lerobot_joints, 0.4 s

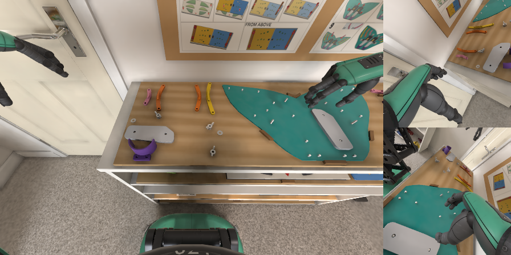R joints 62 79 -40 90 120 -91 -76, 460 -386 104, 3 1 -100, 6 100 2, 68, tips 15 6 124, 24 88 125, 6 89 126, -10 40 66, -21 39 59. L joints 26 61 24 121 86 -100 -6, 429 348 191, 0 0 -100, -85 53 0, 96, tips 15 12 123, 21 -106 124, 4 -106 125, -13 -107 122, -28 -104 102. Torso joints 179. Base. Head 0 43. Camera 170 0 392, 58 0 -82, 0 -100 0
{"right_j1.pos": 61.9, "right_j2.pos": 79.4, "right_j3.pos": -39.8, "right_j4.pos": 90.2, "right_j5.pos": 120.0, "right_j6.pos": -91.0, "right_j7.pos": -76.3, "right_grip.pos": 70, "right_thumb_x.pos": 15.3, "right_thumb_y.pos": 5.7, "right_thumb_z.pos": 124.3, "right_index_x.pos": 24.0, "right_index_y.pos": 88.1, "right_index_z.pos": 125.3, "right_middle_x.pos": 6.1, "right_middle_y.pos": 88.5, "right_middle_z.pos": 125.6, "right_ring_x.pos": -9.5, "right_ring_y.pos": 40.2, "right_ring_z.pos": 65.5, "right_little_x.pos": -21.3, "right_little_y.pos": 38.9, "right_little_z.pos": 59.2, "left_j1.pos": 25.6, "left_j2.pos": 61.5, "left_j3.pos": 24.2, "left_j4.pos": 121.0, "left_j5.pos": 85.5, "left_j6.pos": -99.5, "left_j7.pos": -5.6, "left_grip.pos": 100, "left_thumb_x.pos": 15.1, "left_thumb_y.pos": 12.0, "left_thumb_z.pos": 123.1, "left_index_x.pos": 21.1, "left_index_y.pos": -105.7, "left_index_z.pos": 124.2, "left_middle_x.pos": 4.0, "left_middle_y.pos": -106.2, "left_middle_z.pos": 125.3, "left_ring_x.pos": -12.5, "left_ring_y.pos": -106.9, "left_ring_z.pos": 121.5, "left_little_x.pos": -28.1, "left_little_y.pos": -104.4, "left_little_z.pos": 102.2, "t1.pos": 179.1, "forward.pos": 0.0, "left.pos": 0.0, "turn_left.pos": 0.0, "pan.pos": 0.0, "tilt.pos": 42.8}

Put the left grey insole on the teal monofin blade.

{"right_j1.pos": 69.8, "right_j2.pos": 65.1, "right_j3.pos": -43.6, "right_j4.pos": 91.0, "right_j5.pos": 110.1, "right_j6.pos": -87.7, "right_j7.pos": -61.4, "right_grip.pos": 70, "right_thumb_x.pos": 15.2, "right_thumb_y.pos": 5.6, "right_thumb_z.pos": 124.3, "right_index_x.pos": 23.9, "right_index_y.pos": 88.3, "right_index_z.pos": 125.3, "right_middle_x.pos": 6.0, "right_middle_y.pos": 88.7, "right_middle_z.pos": 125.6, "right_ring_x.pos": -9.6, "right_ring_y.pos": 40.2, "right_ring_z.pos": 65.6, "right_little_x.pos": -21.2, "right_little_y.pos": 38.8, "right_little_z.pos": 59.6, "left_j1.pos": 25.7, "left_j2.pos": 61.5, "left_j3.pos": 24.2, "left_j4.pos": 120.9, "left_j5.pos": 85.6, "left_j6.pos": -99.5, "left_j7.pos": -5.6, "left_grip.pos": 100, "left_thumb_x.pos": 15.1, "left_thumb_y.pos": 12.0, "left_thumb_z.pos": 123.1, "left_index_x.pos": 21.1, "left_index_y.pos": -105.7, "left_index_z.pos": 124.2, "left_middle_x.pos": 4.0, "left_middle_y.pos": -106.2, "left_middle_z.pos": 125.3, "left_ring_x.pos": -12.5, "left_ring_y.pos": -106.9, "left_ring_z.pos": 121.5, "left_little_x.pos": -28.1, "left_little_y.pos": -104.4, "left_little_z.pos": 102.2, "t1.pos": 178.8, "forward.pos": 0.0, "left.pos": 0.0, "turn_left.pos": 0.0, "pan.pos": 0.0, "tilt.pos": 42.7}
